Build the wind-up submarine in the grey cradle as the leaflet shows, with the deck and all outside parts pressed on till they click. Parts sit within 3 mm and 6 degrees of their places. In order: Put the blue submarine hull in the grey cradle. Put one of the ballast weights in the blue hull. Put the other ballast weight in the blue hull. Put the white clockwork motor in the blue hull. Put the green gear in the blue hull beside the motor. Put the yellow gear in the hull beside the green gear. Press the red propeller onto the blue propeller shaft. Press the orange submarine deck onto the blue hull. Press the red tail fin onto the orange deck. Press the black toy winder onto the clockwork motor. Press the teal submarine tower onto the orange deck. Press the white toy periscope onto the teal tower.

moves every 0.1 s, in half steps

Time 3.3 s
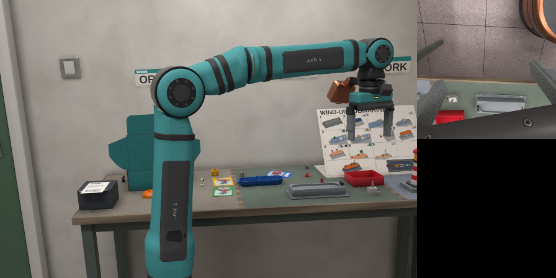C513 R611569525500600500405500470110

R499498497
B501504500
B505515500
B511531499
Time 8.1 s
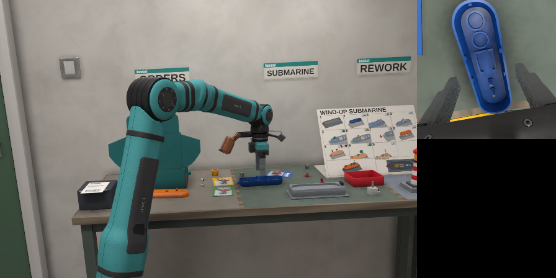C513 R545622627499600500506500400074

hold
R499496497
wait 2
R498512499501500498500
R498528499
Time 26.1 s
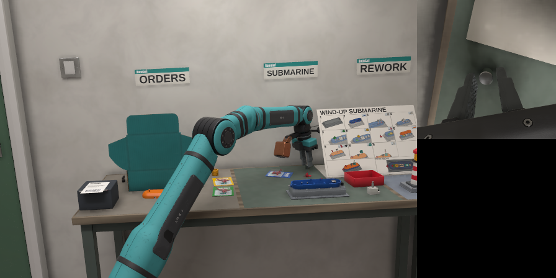C513 R603630672515599509550500414027

R498496499500502500473
hold
hold
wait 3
R497484496
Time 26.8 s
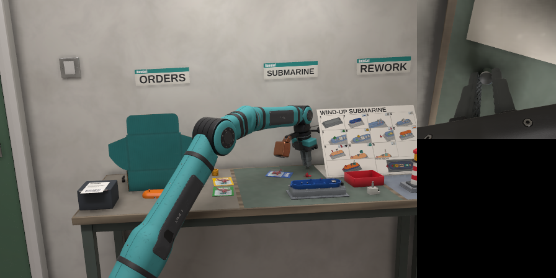C513 R603630672515599509549500413016

R491472496500498500500
R470454499500494500500
R441444503501490498500
R404444508501484498500
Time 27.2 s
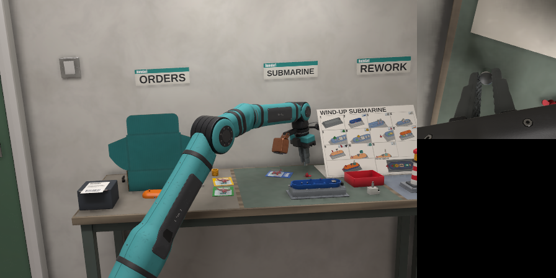C513 R599625673514599509552500414016

R374448509501482498500
R361458503500480500500
R367468493499482502500
R395474469
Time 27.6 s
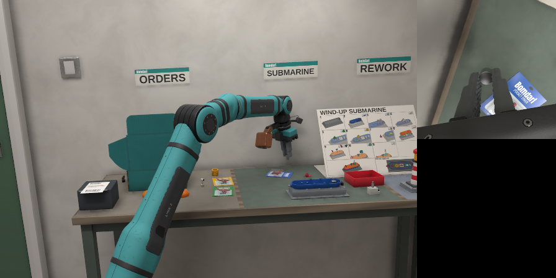C513 R578618674515598511560500420016

R427476439499496502500
R467476401500508500500
R499476371500516500500
R528478352500522500500
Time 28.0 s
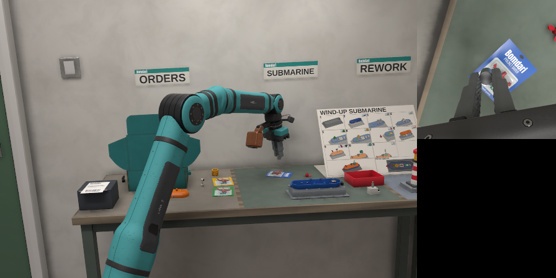C513 R570615661514598510559500419016

R545482347500524500500
R558484348500526500500
R566486350500528500500
R570486352500530500500
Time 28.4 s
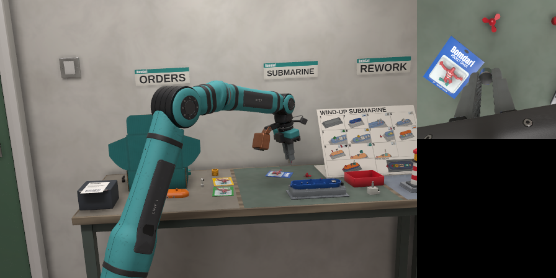C513 R578613637515598509547500412016

R572488351500530500500
R573490353500532500500
R574494351499534502500
R572498357497538501500
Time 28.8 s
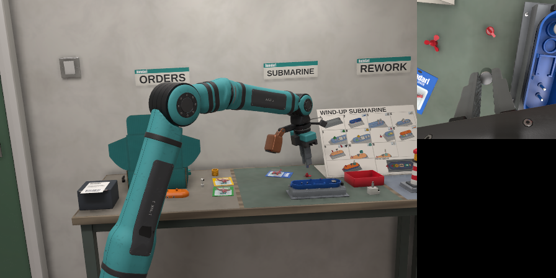C513 R590612613516598506531501405016

R566506363498540499500
R549516391498542499500
R533524420500540500500
R516536457500528500500
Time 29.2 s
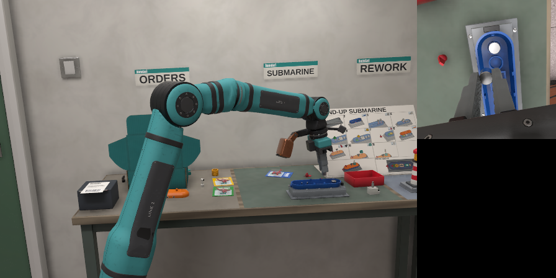C513 R600614594517599502509501400016

R507542481
R502530492
R499516497
hold
